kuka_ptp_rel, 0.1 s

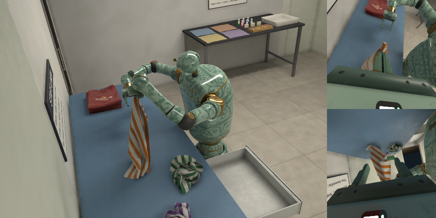R joints 97 71 -85 104 -57 73 -92, 481 -218 1014, 1 86 -51, -100 1 0, 71. L joints 116 39 -58 80 -91 113 -67, 510 132 1258, 1 -74 -68, -100 -2 1, 2. Torso joints 249. Base. Camera 749 1518 1986, -23 -83 -51, -94 32 -9

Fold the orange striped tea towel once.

L: PTP_REL {A1 0.94, A2 -1.16, A3 0.86, A4 -1.27, A5 0.62, A6 -0.30, A7 0.88}
L: GRIP(1.1)
